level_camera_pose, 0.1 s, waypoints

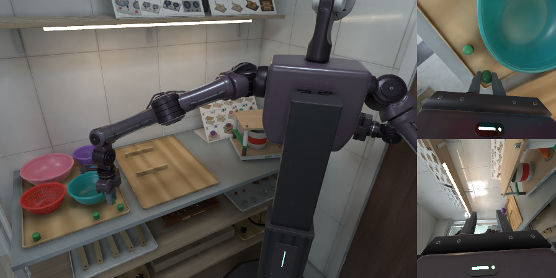R 590 508 1124, -87 -2 50, -1 100 3, 44. L -372 760 871, 0 100 0, 13 0 99, 23. Base. Camera 823, 1 48 88, 100 -2 0
R648627531413498550499600503044 L407690468500600500513500599023 B500500500

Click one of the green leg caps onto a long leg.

L412688473500600500512500599000
